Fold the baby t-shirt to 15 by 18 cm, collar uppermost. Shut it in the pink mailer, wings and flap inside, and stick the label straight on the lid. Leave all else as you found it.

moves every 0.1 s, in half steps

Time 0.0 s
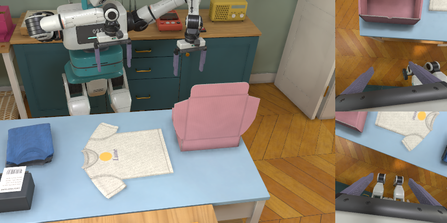C538 R448708588500600500407500463128e376652573 L537725614500600500407500463128e536651689

hold
B500500503
B502500510
B503500520
B505500530
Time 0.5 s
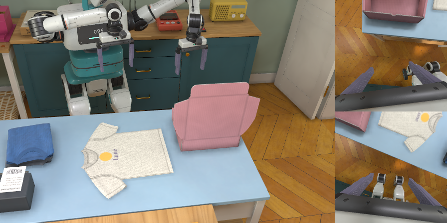C538 R452708589500600500409500459128e379652571 L539725619500600500409500459128e536651692

R502500501 L502500501 B506500539
B507500548
L500500503 B508501556
L500500503 B510501562
R502500501 B511501568
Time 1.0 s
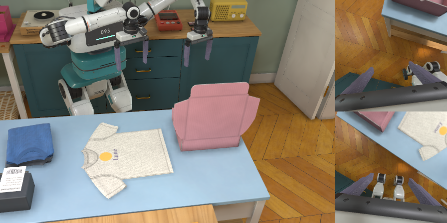C538 R471708596500600500419500441128e401652564 L550725643500600500419500441128e532651713

B511500573
B512501577
B512501579
B512501580
B512501579
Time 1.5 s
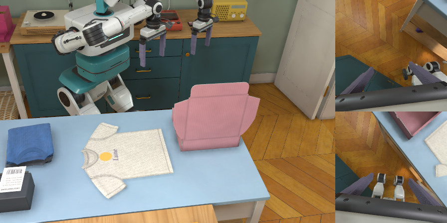C538 R494708612500600500440500420128e436652561 L556725680500600500440500420128e518651741

B512501577
B512501575
B511500571
B510500566
B509501560
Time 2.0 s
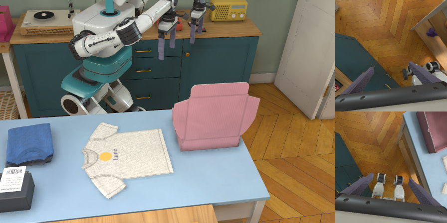C538 R510708632500600500464500407128e469652567 L551725714500600500464500407128e498651764

B508501552
B507500544
B505500535
R500500497 B504500526
L501500498 B503500516
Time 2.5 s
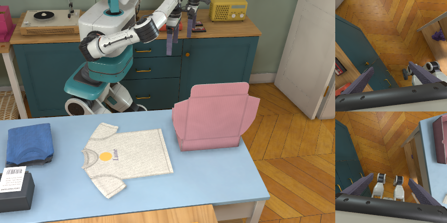C538 R516708644500600500477500403128e486652575 L545725731500600500477500403128e484651773

B502500507
B510500501
B524500499
R504502498 B539500499
L504504498 B547500500
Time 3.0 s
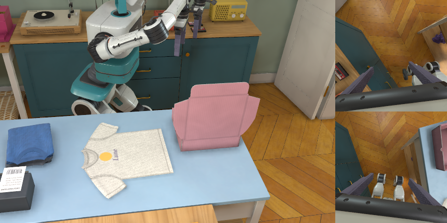C538 R528708641500600500478500403128e496652573 L557725728500600500477500403128e493651772

B545500500
B534500500
B517500500
B504500498
B499500491
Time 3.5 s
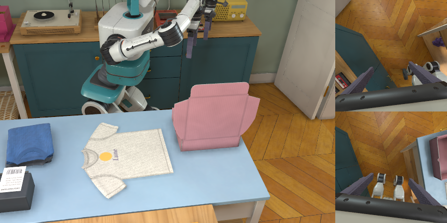C538 R540708638500600500477500403128e511652570 L569725725500600500477500403128e508651768

B501500482
B505500473
L501500498 B507500465
B508500457
L501500498 B509499450
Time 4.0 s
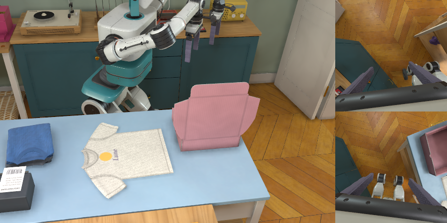C538 R540708625500600500465500406128e503652563 L580725708500600500465500406128e522651760

R500500497 L501500498 B511499444
L500500497 B512499438
B512500432
B513499427
B514499424
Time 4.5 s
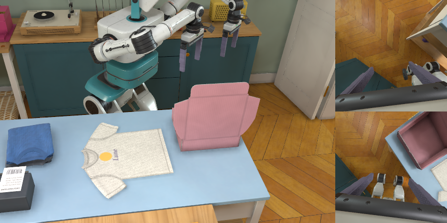C538 R536708600500600500442500418128e485652549 L596725670500600500442500418128e552651736

L501500498 B514499422
B514499420
B514499418
B515499418
B515499419
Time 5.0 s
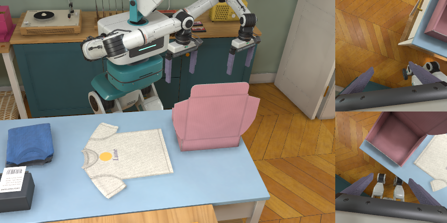C538 R523708573500600500420500440128e459652540 L601725621500600500420500440128e579650697

B514499422
B513499424
B513499428
B513499432
B511499437
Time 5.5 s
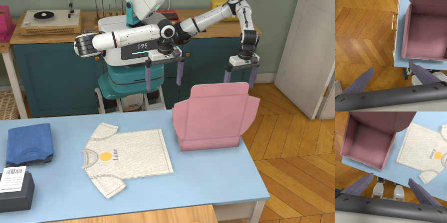C538 R504708553500600500407500464128e434652538 L593725577500600500407500464128e593650655

B510499443
B509500450
B508500457
L502500501 B506500464
B505500473
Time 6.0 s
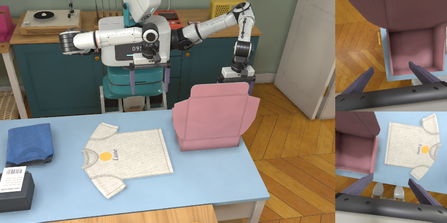C538 R490708543500600500402500480128e417652541 L582725553500600500402500480128e595650628

R502500501 B503500481
L502502501 B502500490
R502500501
L502500501
hold
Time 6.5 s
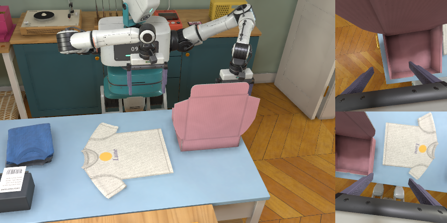C538 R489708542500600500401500483128e414652542 L581725549500600500401500483128e596651622

hold
hold
R482504490500514500494
R463508478500528500488
R453510475500534500500
R453510475500534500493
